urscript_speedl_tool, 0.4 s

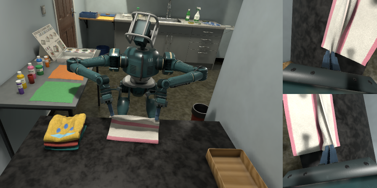R -121 694 884, 33 82 -47, 2 -50 -87, 4. L 145 694 871, -13 85 -50, -2 50 86, 4. Base. Camera 1540, 4 52 85, 100 -8 0

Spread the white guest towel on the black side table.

speedl(in_tool([-0.003, -0.081, 0.027, -0.10, 0.00, -0.04]), a=5) # right
rq_move(255) # right
speedl(in_tool([-0.008, 0.082, 0.025, 0.11, 0.00, 0.02]), a=5) # left
rq_move(255) # left
set_base([0.000, 0.000, 0.000])
